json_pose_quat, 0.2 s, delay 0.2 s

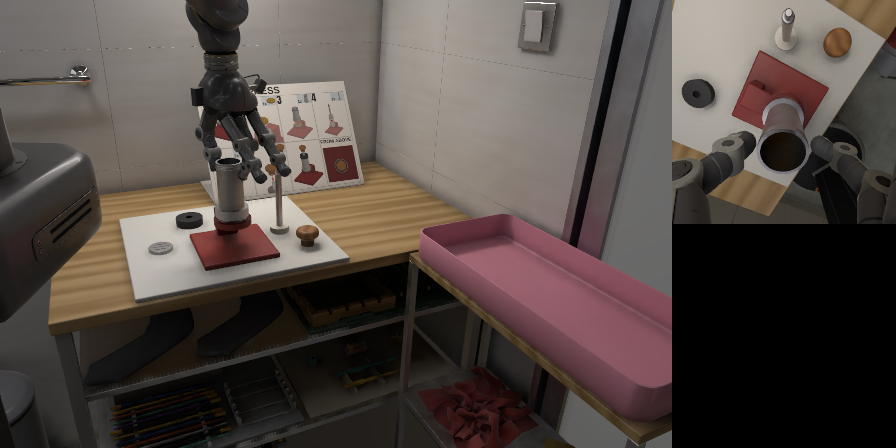R 627 -124 192, 0 -1 -100, -65 -76 1, 57, tips 0 -42 176, 30 122 160, 0 39 178, -30 125 157. Base. Camera -340 -330 497, 92 0 -40, 1 -100 2
{"arm": {"position": [0.627, -0.124, 0.192], "rotation": [0.003, 0.938, -0.348, 0.001], "gripper": 0.057, "thumb": [0.000, -0.042, 0.176], "index": [0.030, 0.122, 0.160], "middle": [0.000, 0.039, 0.178], "ring": [-0.030, 0.125, 0.157]}, "base": [0.000, 0.000, 0.000]}

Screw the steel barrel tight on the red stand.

{"arm": {"position": [0.628, -0.125, 0.192], "rotation": [0.003, 0.994, 0.110, -0.001], "gripper": 0.058, "index": [0.030, 0.125, 0.156]}}
